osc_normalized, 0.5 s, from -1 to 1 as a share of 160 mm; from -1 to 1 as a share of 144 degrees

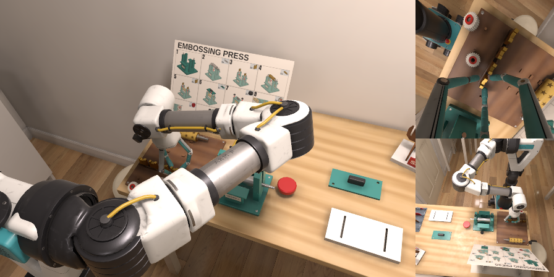R 437 -51 29, 0 0 -100, 100 -4 0, 29, tips 0 -21 199, 18 10 200, -18 10 200. Base. Camera -126 -468 936, 59 30 -75, 35 -93 -9

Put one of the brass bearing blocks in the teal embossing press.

[0.000, 0.000, 0.000, 0.000, 0.000, 0.000, 0.95, 0.000, 0.056, 0.000, -0.045, -0.029, 0.002, 0.055, -0.029, 0.001, 0.000, 0.000, 0.000]
